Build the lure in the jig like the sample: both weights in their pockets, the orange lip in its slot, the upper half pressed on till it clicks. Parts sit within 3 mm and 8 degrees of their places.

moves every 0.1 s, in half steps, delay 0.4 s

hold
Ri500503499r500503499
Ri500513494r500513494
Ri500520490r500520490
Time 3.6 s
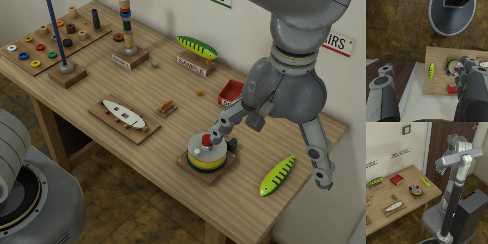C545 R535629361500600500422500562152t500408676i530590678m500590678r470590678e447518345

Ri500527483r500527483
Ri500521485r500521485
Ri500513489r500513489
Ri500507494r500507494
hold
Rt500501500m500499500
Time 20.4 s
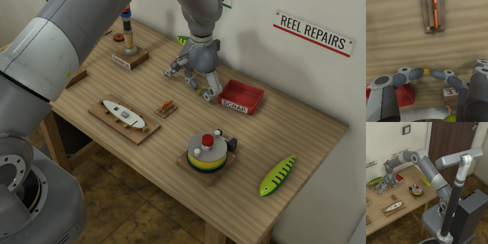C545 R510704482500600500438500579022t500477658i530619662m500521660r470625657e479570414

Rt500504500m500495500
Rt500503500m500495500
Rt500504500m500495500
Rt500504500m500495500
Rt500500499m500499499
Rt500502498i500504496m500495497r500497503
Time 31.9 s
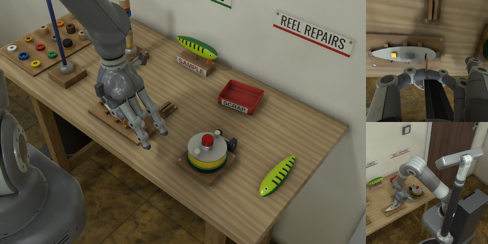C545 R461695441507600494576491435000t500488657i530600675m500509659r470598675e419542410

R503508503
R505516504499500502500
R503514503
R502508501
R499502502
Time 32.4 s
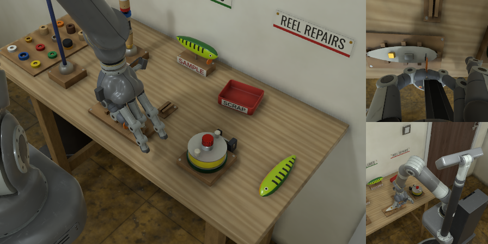C545 R462696441507600494576491435000t500488657i530600675m500509659r470595676e420543411

R497502503
R499504502
R501506498
R501506498
R500506500
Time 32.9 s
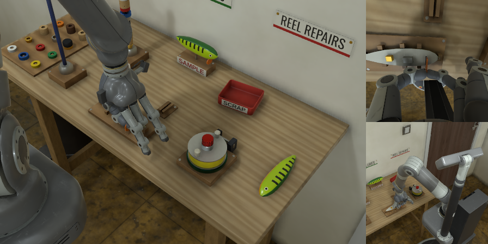C545 R462699441506600494576491435000t500488657i530600675m500509659r470595676e421544413

hold
hold
hold
Rt500503499m500495498
Rt500501500m500499500
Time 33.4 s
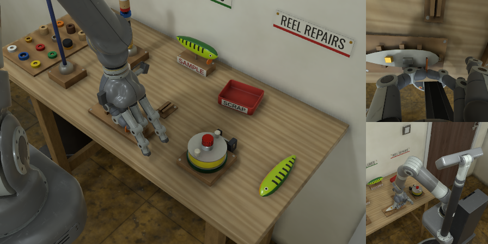C545 R462700441506600493576491436000t500488657i530600675m500509659r470595676e421545414

Rt500498500m500501500
Rt500497500m500503500
Rt500496499m500503499
Rt500493500i500507496m500507500r500509496
Rt500495500i500514491r500517491
Ri500514491r500517490
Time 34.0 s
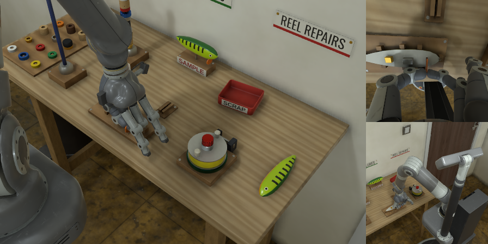C545 R462700441506600494576491436001t500486658i530600675m500510660r470595676e421545414

Ri500513491m500502501r500516489
Ri500512491r500514489
Ri500509492r500511492
Rt500500501r500507495
Ri500505496
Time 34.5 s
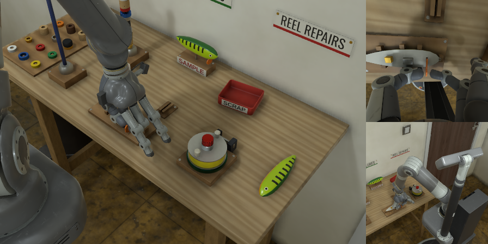C545 R462700441506600493576491436014t500480657i530613666m500517659r470611667e421545414

Ri500503497
R500492500i500504496
R501482498
R501464498
R506440499
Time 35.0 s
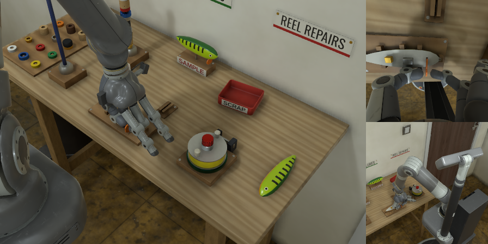C545 R462700441506600493576491436015t500480658i530622659m500518660r470624657e421545414

R519418492t500492500m500508500
R538406485500500500500t500484501m500516500
R563418476t500485501m500515500
R589442467
R604468461499500502500
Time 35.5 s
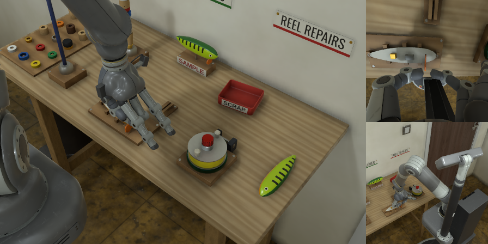C545 R463690441506600494576491436015t500480658i530625657m500518660r470624657e419537405

R610486460t500498500
R611496459500500500500t500499499
R611500459
R611500459
R611500459
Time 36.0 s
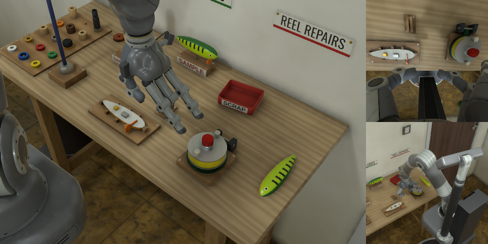C545 R485673433506600494576492436047t500464659i530625657m500534660r470624657e430531396

R609500457501500498500
R608500459
R610502460
R610508460
R604524461
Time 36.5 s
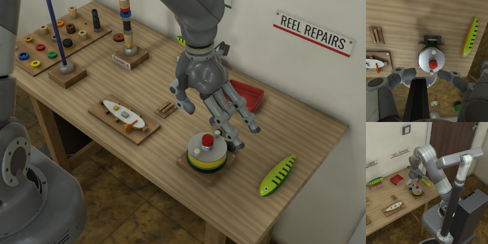C545 R516673421505600494576492436047t500464658i530625657m500534660r470624657e449535399

R597544463501500498500
R578562471
R552578480501500498500
R525574492
R508552499501500498500
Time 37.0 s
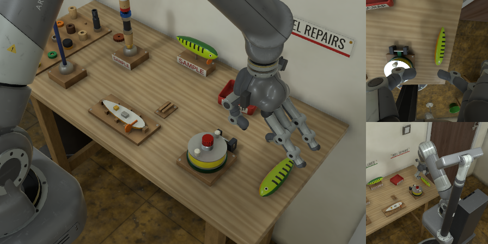C545 R546677410505600495576493436047t500464658i530625657m500534660r470624657e470546400

R500526500
R499510502
hold
hold
hold
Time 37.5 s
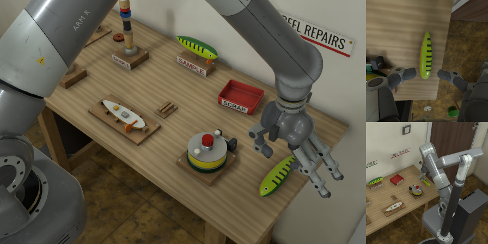C545 R556694406505600495576494436047t500464658i530625657m500534660r470624657e482557402

R500512497
R500528497
R500542497
R501546498
R500536497
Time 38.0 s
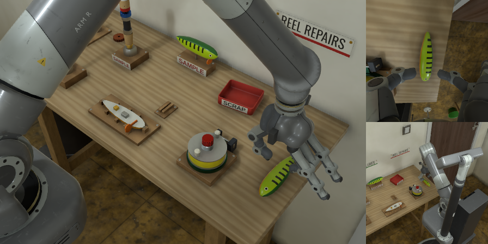C545 R556696406505600496576493436047t500464658i530625657m500534660r470624657e482558402

R501520498
R500508500
hold
hold
Rt500503500m500496500
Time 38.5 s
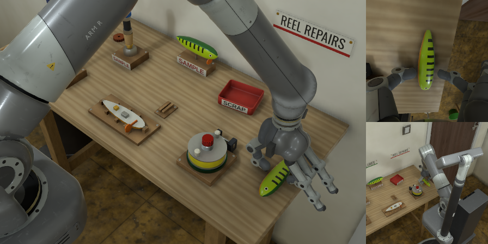C545 R556706406505600495576493436047t500464658i530625657m500534660r470624657e486563403

Rt500504500m500495500
Rm500495500
Rt500506500m500495500
Rt500506500m500495500
Rm500495500
Rt500503500m500495500
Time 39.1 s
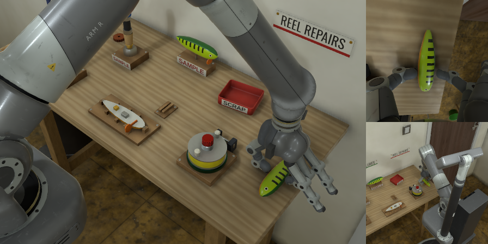C545 R556706406505600496576493436040t500467658i530625657m500530660r470624657e486564403

Rt500500499i500499501m500497498
Rt500503498i500495505m500493496r500497502
Rt500505496i500493506m500488494r500493506
R500498500t500506497i500493506r500493506
R500488500t500508497i500492506m500487495r500492506
R498474506i500492506r500492506
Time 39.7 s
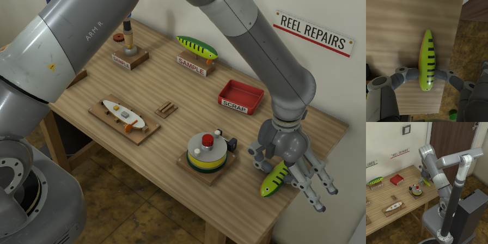C545 R556706406505600496576493436033t500470658i530624657m500526660r470624658e486563403

R490458531i500492506r500492506
R485452560i500492505r500492505
R479456586500498500500i500492505r500492505
R473464599500492500500
R471468605500468500500i500494503r500494503
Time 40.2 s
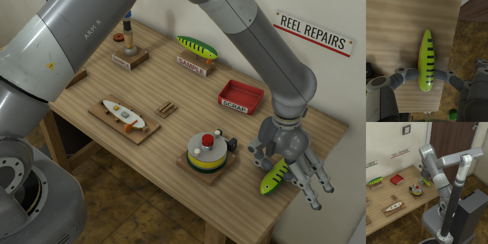C545 R556702407505600496576493436032t500470658i530613667m500525660r470613667e483560404

R467470604500444500500
R452472597500424500500i500496502r500496502
R435478584500412500500i500495502r500496502
R412488560500406500500
R399496539500404500500
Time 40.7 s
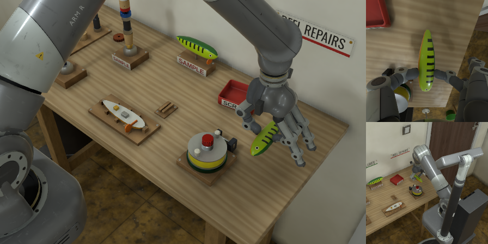C545 R549691433506600497586493450032t500470658i530602673m500525660r470602673e472558410

R392500525502408501500i500498501r500497501
R390502521502414501500
R390504519499428502500
R388504517499446502500
R387504519500470500500
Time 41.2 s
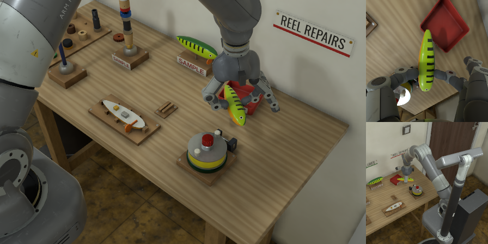C545 R526687451507600502593492535032t500470658i530596676m500525660r470597675e465547405

R387504519
R386504520
R388504520500502503500
R399506516
R413510515499500502500
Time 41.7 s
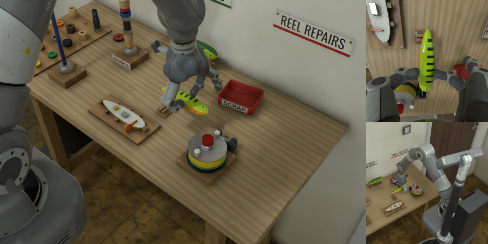C545 R495688456505600506564492577032t500470658i530595676m500525660r470595676e453541404

R442514512
R469518506
R490512500
hold
hold
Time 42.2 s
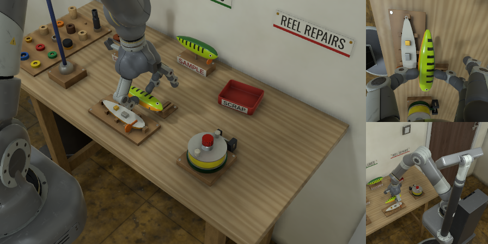C545 R467690461505600505564493576032t500470658i530595676m500525660r470595676e439540407

hold
R493500492
R485504483500500503500
R476510473499502504500
R474516469499502504500
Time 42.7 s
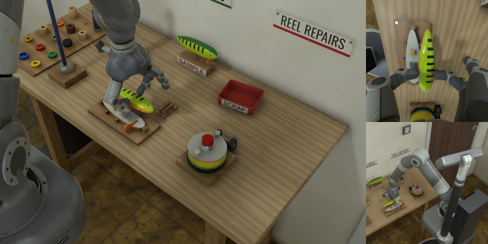C545 R465692461504600505564493576032t500470658i530595676m500525660r470595676e439540408

R482518478
R492516491500500503500
R497514497
R501512498
R500510500
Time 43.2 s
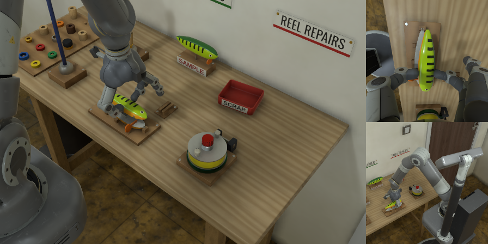C545 R459695455502600505565495576032t500470658i530595676m500525660r470595676e440540407

R500508500
hold
R500502500
hold
hold
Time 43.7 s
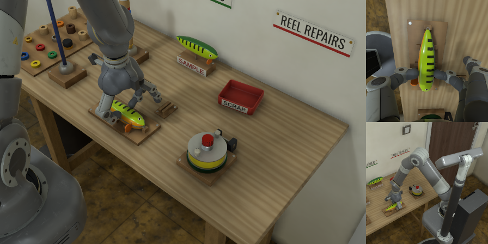C545 R459698455501600505565496576032t500470658i530595676m500525660r470595676e441542409

R500504500t500511495i500502499m500484493r500502499
R500510500t500519490i500505497m500471484r500505498
R500514500t500528483i500504498m500460471r500504498
R500518500i500501500m500459471r500501500
R500522500t500529483i500498501m500458471r500497501
R500528500i500496502m500458470
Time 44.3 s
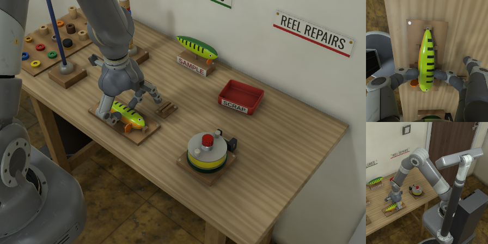C545 R459699455501600505565495576032t500470658i530597675m500526660r470597675e441542409

R502532501t500528484r500497501
R502534501
R500534500
hold
hold
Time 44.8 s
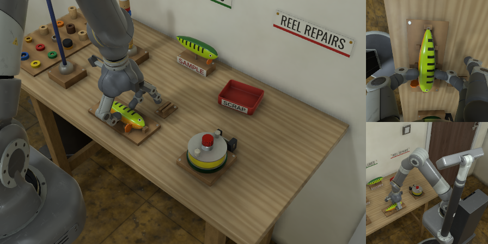C545 R459699455501600505565495576033t500470657i530596676m500526659r470596676e441543410

R500524500t500526487i500498501m500461476r500498501
R500516500t500523490i500496501m500465481r500496502
R500510500t500520492i500495502m500470485r500495502
R500502500t500517493m500475488
R500498500497500503500t500514495m500480491
R500494500496500505500t500512495i500501500m500482492r500501500
R500492500496502505500t500511495i500503499m500483492r500502499
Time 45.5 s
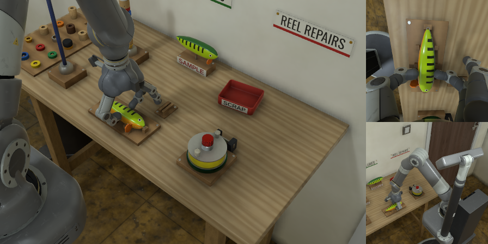C545 R459699455501600505565496576033t500469657i530592677m500525659r470593677e441542410

R502494501495500503500t500510495m500484493r500503499
Ri500502499m500485493
R500500500500500500500t500510496m500485494
Rt500509496i500501499m500486494
hold
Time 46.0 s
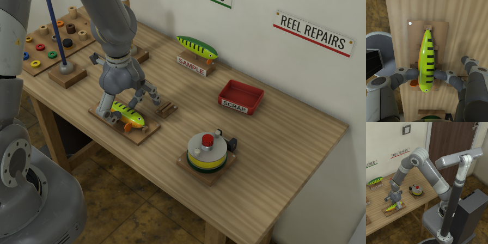C545 R459698455498600502566500575032t500470658i530592678m500525660r470592677e442542409

hold
R500502500i500501500
R500504500
R500504500505500497500
R498504499508500493500t500507497m500490496
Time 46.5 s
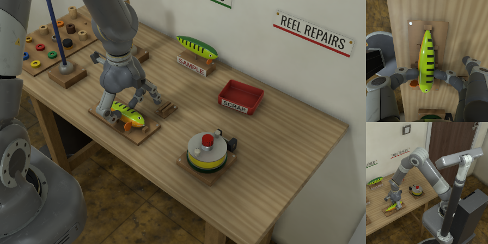C545 R459698455498600501565501576032t500470659i530594676m500525660r470594677e442542409

Rt500502499m500496499
R500500500501500498500t500499500m500501500
Rt500498500m500502500
Rt500496500m500504500
Rt500493500i500507496m500508500r500507497
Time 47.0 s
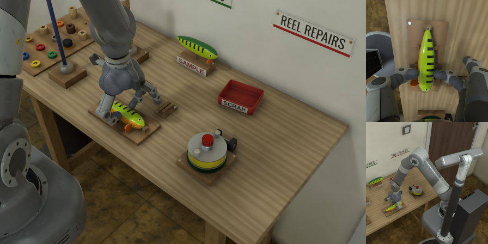C545 R459699455501600504565496576032t500470659i530595676m500525660r470594677e441542409

Rt500493501i500517491m500509501r500517491
Rt500496501i500520489r500519489
Ri500518488m500503501r500516490
Ri500512491r500514489
Ri500509493r500510492
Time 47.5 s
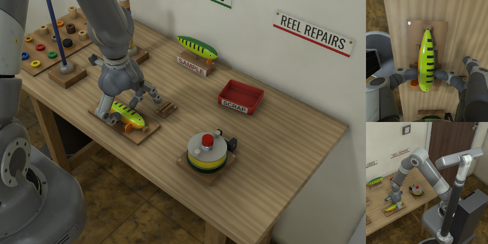C545 R459699455501600505565496576043t500465658i530598674m500531661r470598675e441542409

Rr500507494
Ri500502498
Ri500503497
Rr500501499
hold
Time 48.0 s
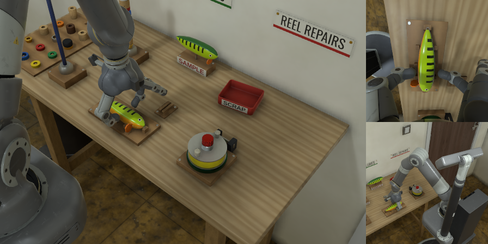C545 R459699455501600505565496576050t500462659i530623659m500535662r470622659e441542409

R500496500i500504496
R500486500
R498474499
R498448499497500500500
R502424501496500502500
R502410501494500501500
R500410500494500501500
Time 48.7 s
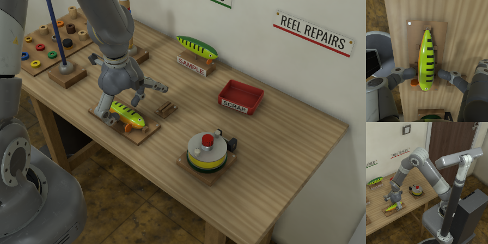C545 R459697455501600505565496576050t500463659i530622659m500535662r470624657e440540407

R500430500494502501500
R500458500
R502482501
hold
R500500500
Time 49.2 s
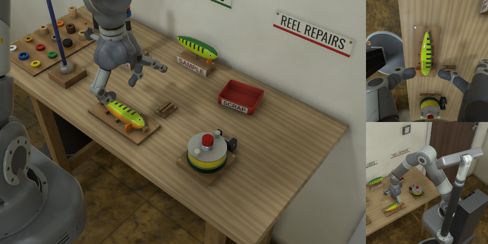C545 R459675455500600502565499576050t500462659i530622659m500535662r470624657e435530394

hold
hold
hold
hold
hold
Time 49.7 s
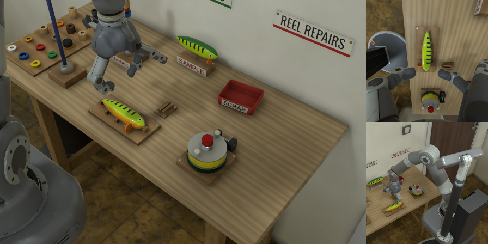C545 R459671455500600500566500575050t500462659i530622659m500535662r470624657e435529393

hold
hold
hold
hold
hold
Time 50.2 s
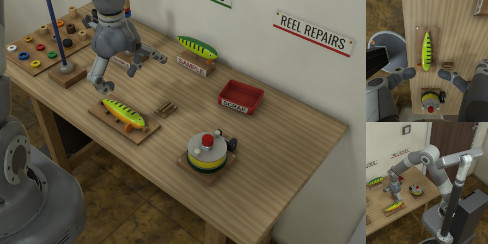C545 R459671455500600500566500575050t500462659i530622659m500535662r470624657e435529393

done
